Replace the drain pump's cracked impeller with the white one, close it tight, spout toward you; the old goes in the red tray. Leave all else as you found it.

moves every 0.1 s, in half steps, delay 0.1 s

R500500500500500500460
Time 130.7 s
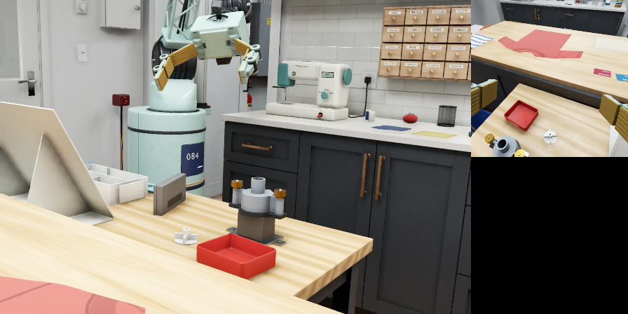C511 R482512513482550416405513528176e477365635

R510512501499510491460
R523532500501524478460
R531544500500540465500
R524540501496552458460
R520528502492558453460
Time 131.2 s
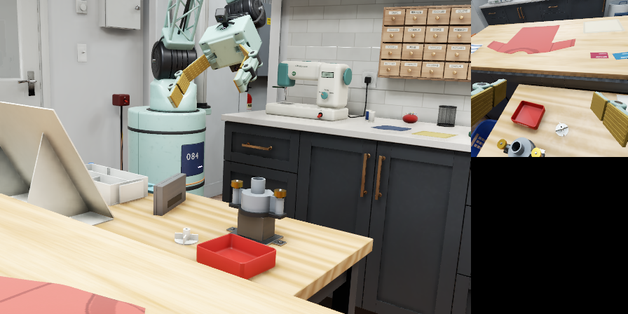C511 R487520513473554421421534551137e485370631

R517526501491558451460
R514524501491560451460
R517524501490560452460
R517522501488560453460
R514522501488560453460
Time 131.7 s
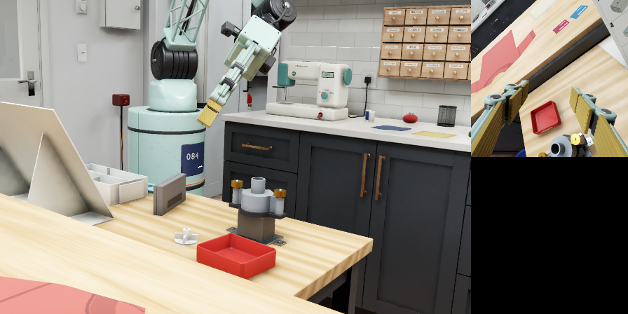C511 R491526514458563434480564574065e493375627

R514522501488560453467
R514522501489560455500
R514522501489560455500
R514524501489562455500
R514524501490562457500
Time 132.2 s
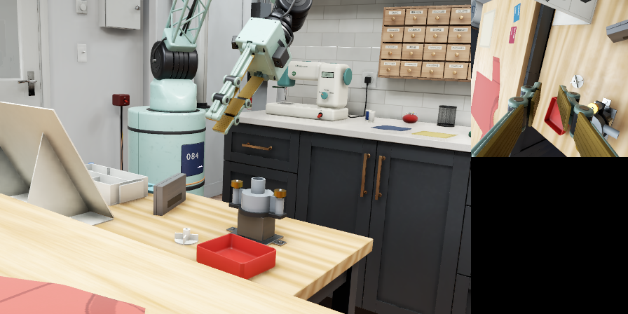C511 R495532514454575452547566558032e496379622

R514522501490564457500
R512522500492564456500
R512522500493564458500
R510522501494566459500
R513522502496566458500
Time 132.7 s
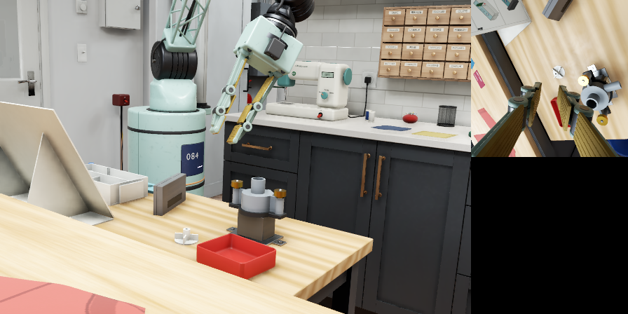C511 R499538515461587470590543510032e493383616

R510524501497566460500
R510522501499568461500
R509524499500568462500
R509524499502568461500
R508526502503568463500
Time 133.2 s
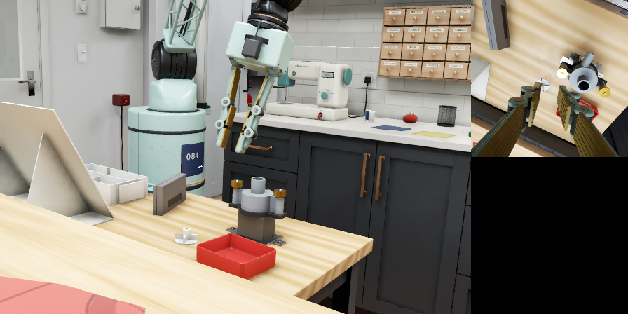C511 R502544515479597488586512451032e486386609

R507528500507570465500
R508538502509562469500
R507548500510552475500
R506542501507532484500
R500520500504514491500
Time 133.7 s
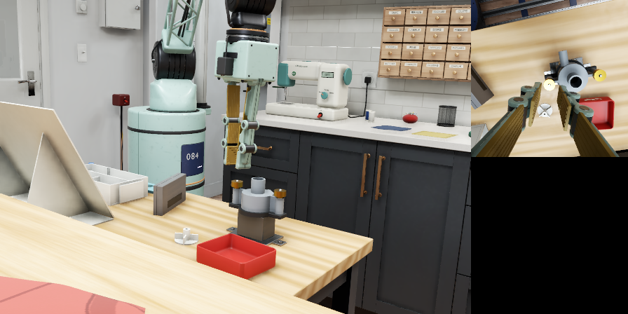C511 R505554515498600500552501415032e480392601

hold
hold
hold
R500502500
hold
R500502500
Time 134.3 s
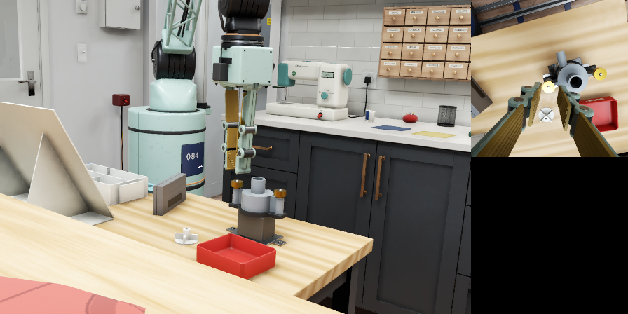C511 R504554515500600500551500414032e478392600

hold
hold
R500524504
R501544506
R500548504
R500528500
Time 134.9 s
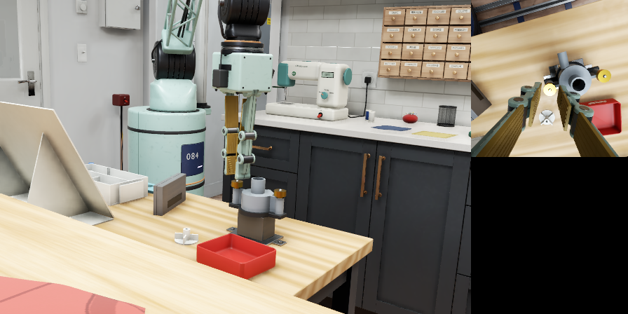C511 R505560516500600501551501414032e480395597

R500512500
R500506500
hold
R500498500498500501468
hold
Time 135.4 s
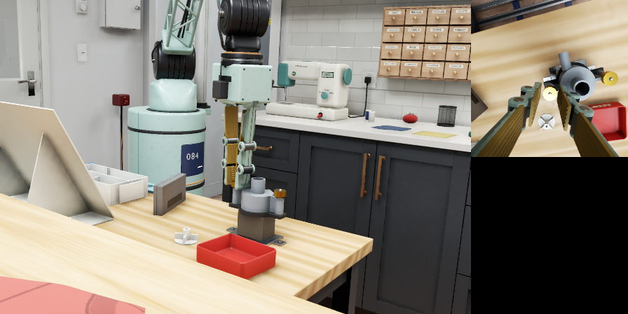C511 R504563516500600500551500414032e480396597

R500500500500500500500
hold
hold
hold
hold
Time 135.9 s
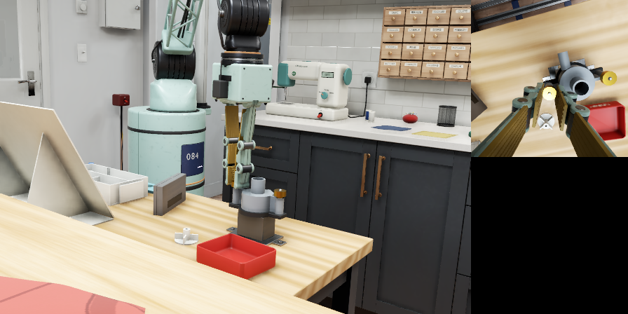C511 R505563516500600500552500414023e480396597

hold
R500500500500466500500
R500500500501432502500
R500500500501416502500
R498500501501416502500
R498500501501416502500
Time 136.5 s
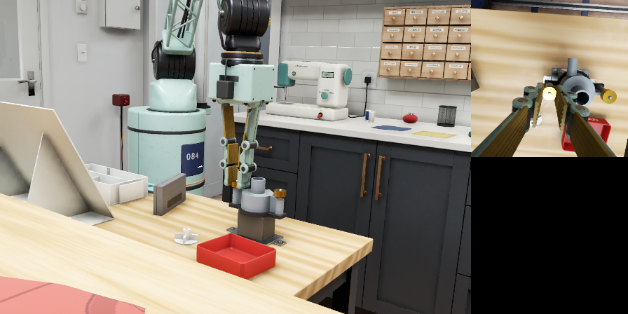C511 R505563516500600500585500447023e480396597

R498500501501416502500
R498500501501416502500
R498500501501418502500
R498500501501416502500
R498500501501416502500
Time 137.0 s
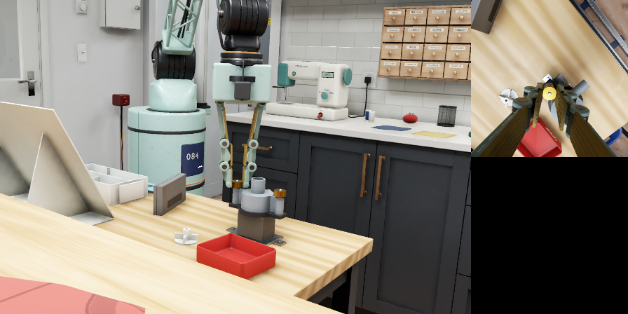C511 R505563516500600500598500521023e479396597

R498500501499416503500
R498500501499416503500
R498500501499416503500
R498500501501416502500
R498500501501416502500
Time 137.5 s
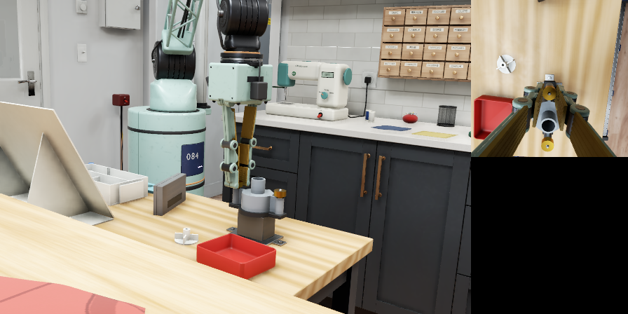C511 R505563516500600500555500583023e479396597

R498500501499416503500
R498500501499416503500
R498500501499416503500
R498500501500416500500
R498500501500416500500
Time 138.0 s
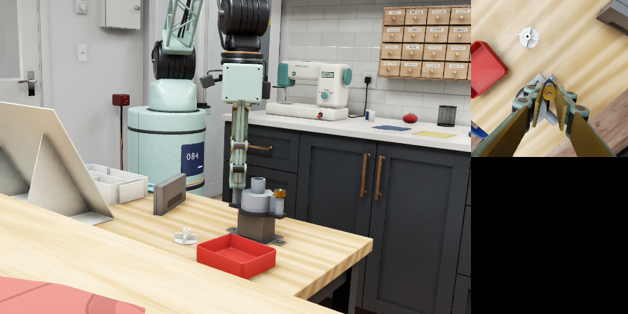C511 R505563516500600500482500598023e480396597

R498500501501416502500
R498500501499418503500
R498500501499418503500
R498500501500416500500
R498500501501416502500
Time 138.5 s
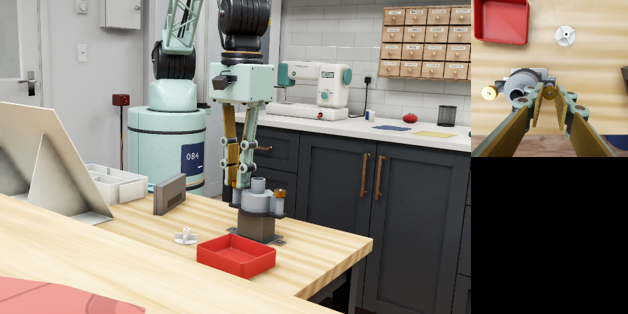C511 R505562516500600500419500558023e480395597

R498500501501416502500
R500500500501416502500
R498500501501432502510
R498500501501460502507
R498500501500484500500
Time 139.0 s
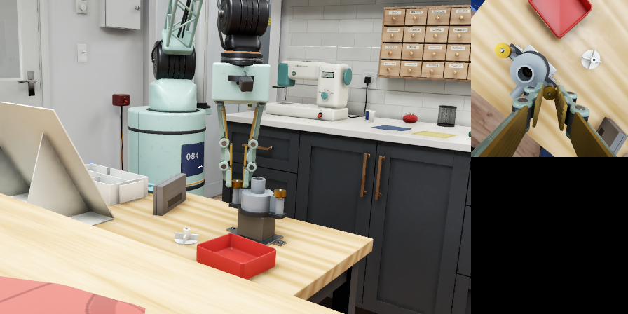C511 R505562516500600500400500493023e480396597

R500500500500496500500
hold
hold
hold
hold
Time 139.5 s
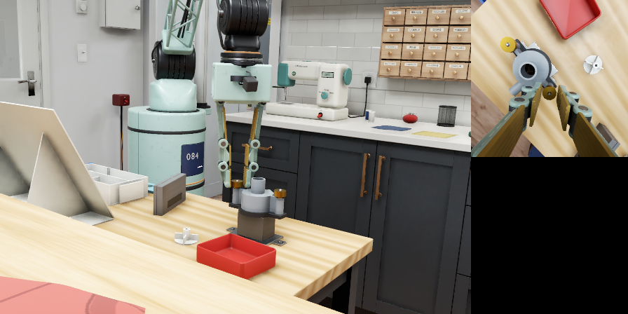C511 R505562516500600500401500489030e480396597

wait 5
R500498500500534500500
R500498500500568500500
R500500500500584500500
R500502500500586500500
R500500500500586500500
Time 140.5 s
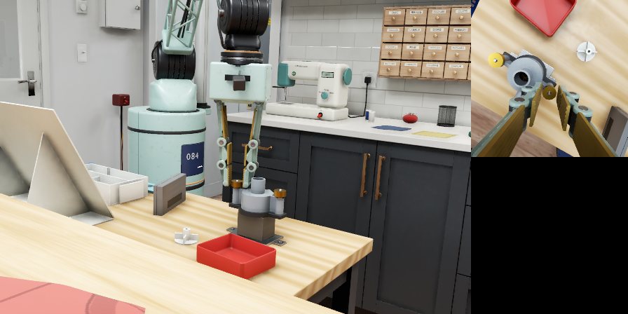C511 R504562516500600500404500528030e480396597

R500500500500586500500
R500500500500584500500
R500500500500584500500
R500500500500584500500
R500500500500584500500
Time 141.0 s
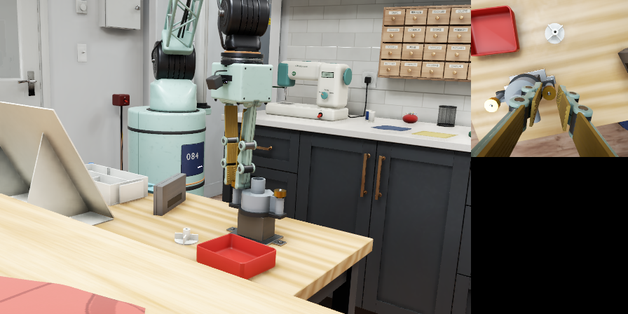C511 R504562516500600500459500591030e480396597

R500500500500584500500
R500500500500586500500
R500500500500584500500
R500500500500584500500
R500500500500584500500
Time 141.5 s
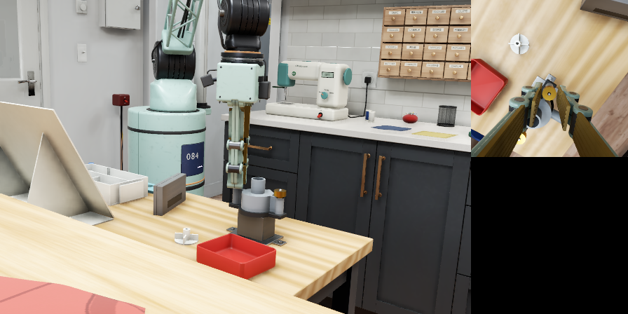C511 R504562516500600500535500594030e480396597

R500500500500584500500
R500500500500584500500
R500500500498584501500
R500500500497584499500
R500500500499586498500
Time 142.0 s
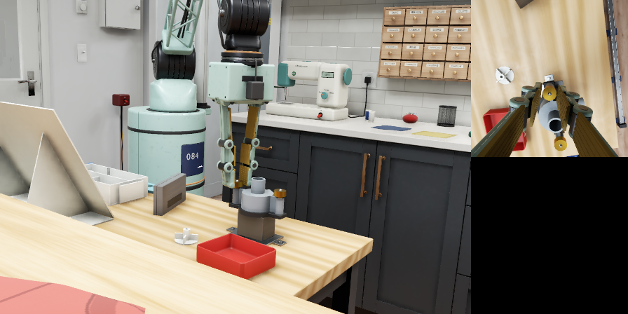C511 R504562516499600500590501543030e480396597

R500498500500586500500
R500500500500584500500
R501502502500584500500
R500500500499584498500
R500500500499584498500
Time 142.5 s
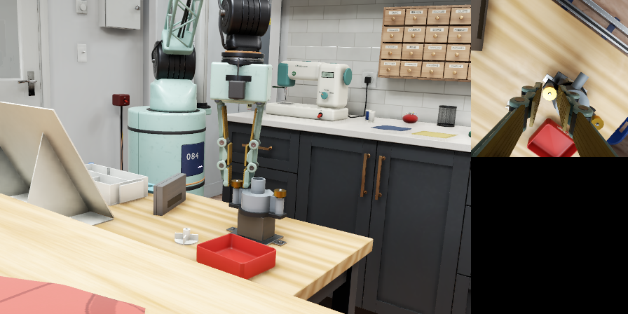C511 R504562516500600500594500466030e480395597

R500500500500584500500
R500500500500584500500
R500500500500584500500
R500500500499586498500
R500500500499586498500
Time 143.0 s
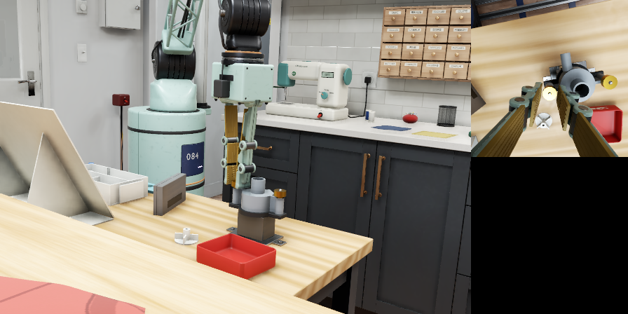C511 R504562516499600500551500414030e480395597

R500500500500584500500
R500500500500584500500
R500500500500584500500
R500500500499584498500
R500500500499580498470
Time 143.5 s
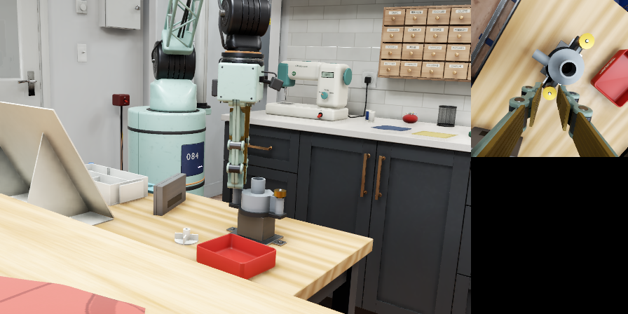C511 R504562516499600500468500405030e480395597

R500500500500556500500
R500500500500528500500
hold
hold
hold
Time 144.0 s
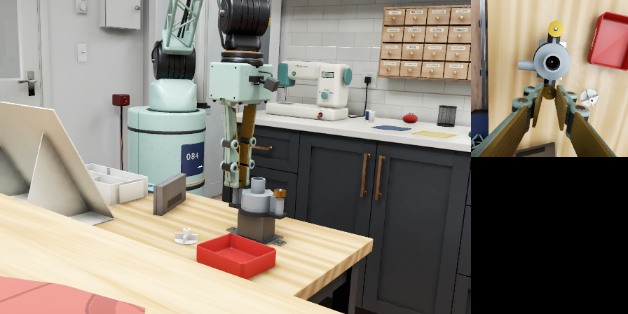C511 R504562516500600500437500422023e480396597

hold
hold
R500500500500466500500
R500500500500430500500
R500500500500416500500
R500500500501416502500
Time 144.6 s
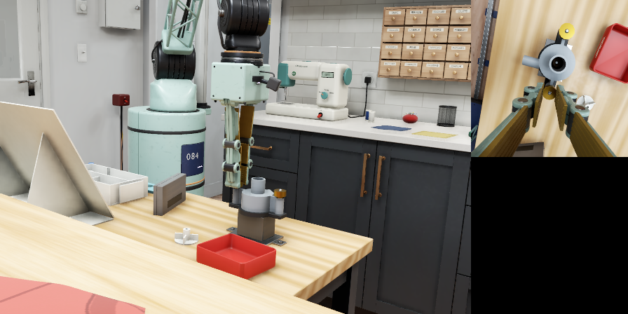C511 R504562516500600500465500406023e480395597

R500500500501416502500
R501500502501414502500
R501500502500414500500
R501500502500416500500
R501500502500416500500
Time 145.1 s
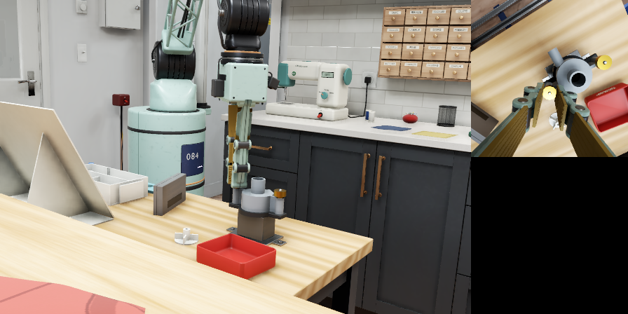C511 R504562516500600500541500409023e480395597

R501500502501416502500
R501500502501416502500
R501500502501416502500
R501500502501414502500
R499500503501414502500
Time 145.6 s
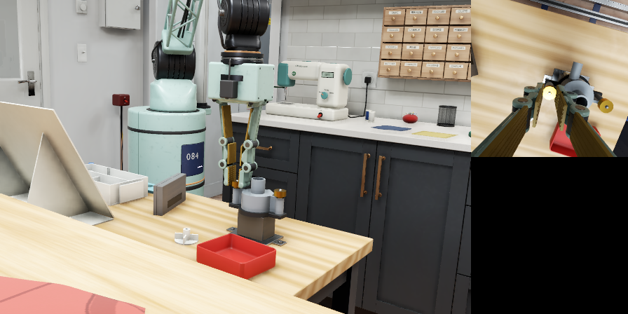C511 R504562516500600500593500464023e480395597

R499500503501416502500
R499500503501416502500
R499500503501414502500
R499500503501414502500
R499500503501416502500
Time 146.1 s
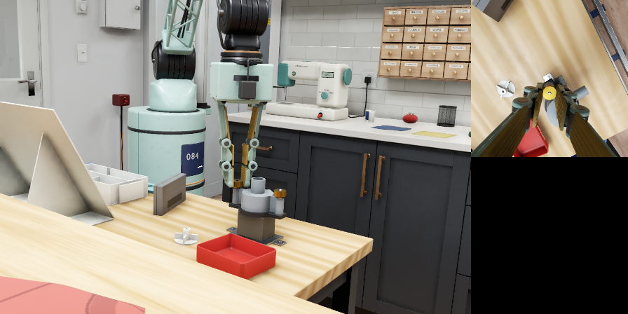C511 R505562516501600499591500540023e479395597

R499500503501416502500
R499500503499416503500
R499500503499416503500
R498500501499416503500
R498500501501414502500
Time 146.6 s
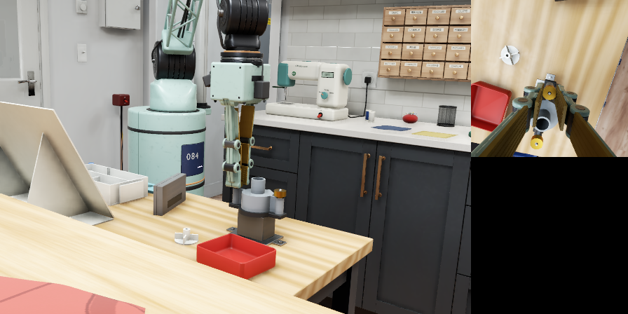C511 R505562516500600500537500593023e479395597

R498500501501414502500
R498500501499416503500
R498500501499416503500
R498500501501416502500
R498500501501416502500
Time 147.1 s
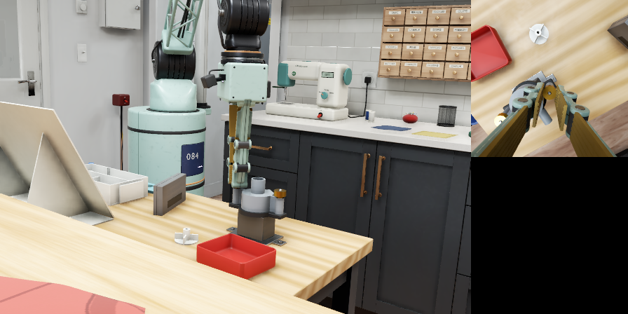C511 R505562516500600500461500592023e480395597

R498500501501416502500
R498500501501414502500
R498500501501416502500
R500500500501416502500
R499500498501414502500
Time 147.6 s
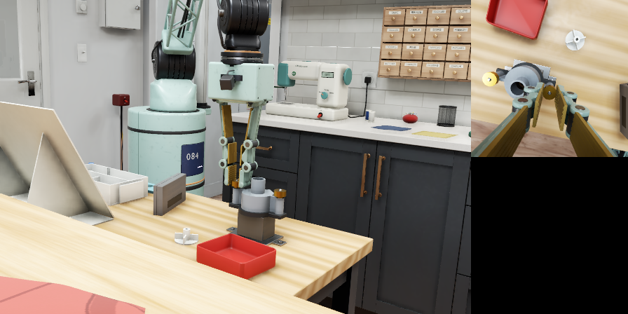C511 R505562516500600500408500538023e479395597

R499500498499420503510
R500500500498446501507
R500500500500472500500
hold
hold
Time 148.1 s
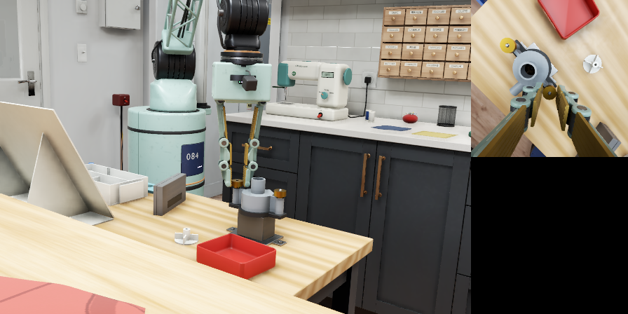C511 R504562516500600500401500488030e479395597

hold
hold
hold
R500500500500534500500
R500500500500570500500
R500500500500586500500
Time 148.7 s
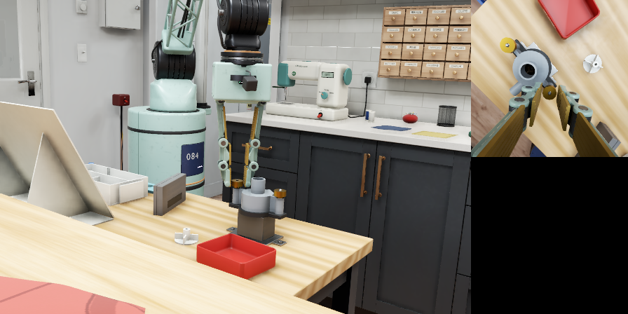C511 R505562516500600500400500505030e480395597

R500500500500584500500
R500500500500584500500
R500500500500584500500
R500500500500586500500
R500500500500584500500
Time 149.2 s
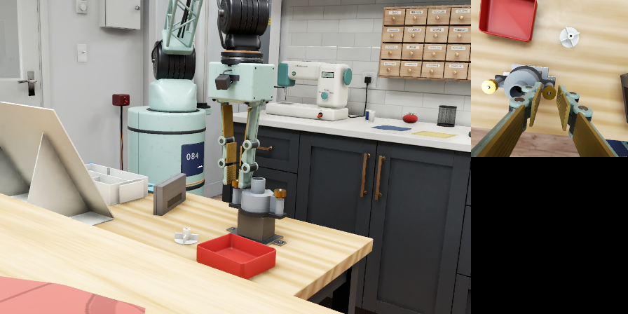C511 R505562516500600500433500574030e480395597

R500500500500584500500
R500500500500586500500
R500500500500584500500
R500500500500584500500
R500500500500584500500
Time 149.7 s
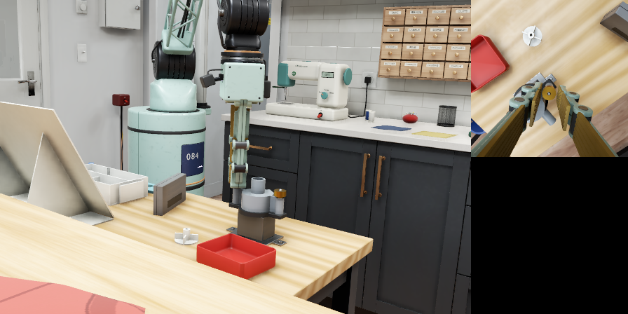C511 R504562516500600500504500600030e480395597

R500500500500584500500
R500500500500584500500
R500500500500586500500
R500500500500584500500
R500500500500584500500
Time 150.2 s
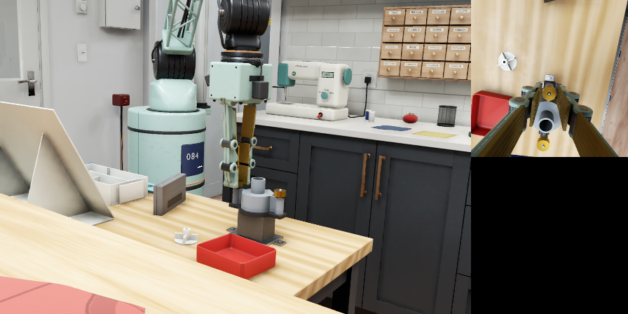C511 R504562516500600500573500568030e480396597

R500500500500584500500
R500500500500584500500
R500500500500584500500
R500500500500584500500
R500500500498584501500
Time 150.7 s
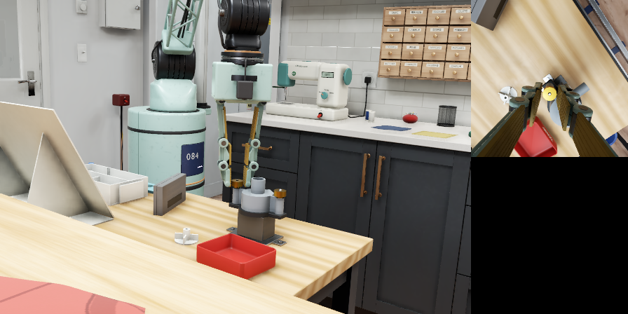C511 R504562516500600500600500497030e480396597

R500500500497586499500
R500500500499586498500
R500500500500584500500
R500500500500584500500
R500500500500584500500
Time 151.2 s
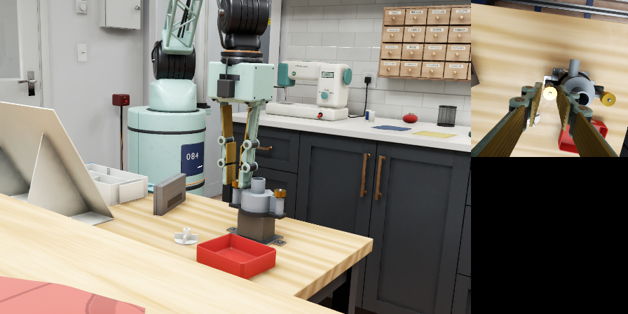C511 R505562516499600500569500428030e480395597

R500500500499584498500
R502502499499584498500
R500500500500584500500
R500500500500584500500
R500500500500584500500
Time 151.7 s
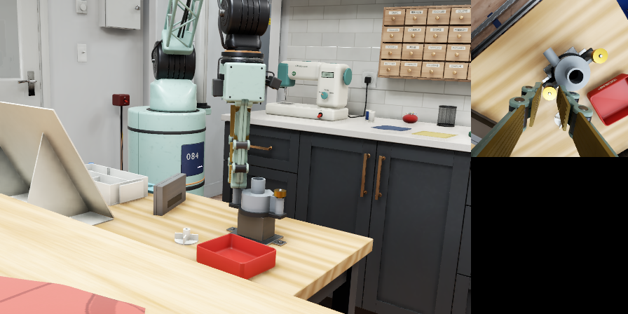C511 R504562516500600500499500400030e480396597

R500498500500584500500
R500500500499580498470
R500500500499556498500
R500500500500528500500
R500500500
